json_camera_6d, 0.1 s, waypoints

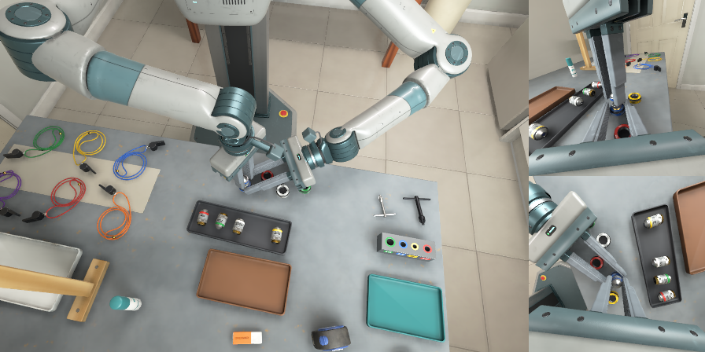R -51 8 728, 1 45 89, -60 72 -35, 23. L -45 18 756, -91 37 19, -27 -86 43, 34. Camera 703, -1 -44 -90
{"right": {"position": [-0.051, 0.008, 0.728], "rotation": [0.802, 0.530, -0.277, -0.598, 0.720, -0.352], "gripper": 0.023}, "left": {"position": [-0.045, 0.018, 0.756], "rotation": [-0.323, -0.337, -0.884, -0.265, -0.865, 0.427], "gripper": 0.034}}

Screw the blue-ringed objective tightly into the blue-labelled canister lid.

{"right": {"position": [-0.051, 0.007, 0.728], "rotation": [0.153, 0.885, -0.440, -0.988, 0.140, -0.063], "gripper": 0.021}, "left": {"position": [-0.043, 0.019, 0.756], "rotation": [-0.326, -0.335, -0.884, -0.273, -0.862, 0.427], "gripper": 0.030}}
